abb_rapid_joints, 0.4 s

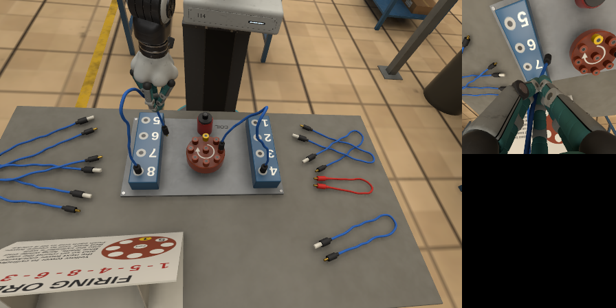R joints 15 18 117 -5 39 -37, 522 -136 1032, 7 -7 -99, 90 43 3, 1, tips 0 -6 148, 10 -2 151, 3 6 150, -6 11 149, -10 -6 152. Torso joints 755. Base. Camera 988 10 1537, -54 9 -84, -2 99 12
MoveAbsJ [15.0,18.3,117.5,-4.6,39.2,-36.6], vmax, fine, tool0;
g_MoveTo 1.0;
Set_thumb [0.0,-5.7,148.0];
Set_index [9.5,-1.9,151.5];
Set_middle [3.1,6.3,150.4];
Set_ring [-5.9,11.4,149.1];
Set_little [-9.9,-5.6,152.0];
Set_torso [755.0];
Set_base [0.0,0.0,0.0];

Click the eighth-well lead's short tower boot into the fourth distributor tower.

MoveAbsJ [21.2,18.5,118.0,-1.1,36.3,-70.4], vmax, fine, tool0;
g_MoveTo 2.3;
Set_thumb [0.0,6.3,140.7];
Set_index [-13.0,4.1,139.8];
Set_middle [-7.6,-11.2,139.9];
Set_ring [3.6,-5.0,137.9];
Set_little [11.7,4.2,140.5];
Set_base [0.0,-0.1,0.0];
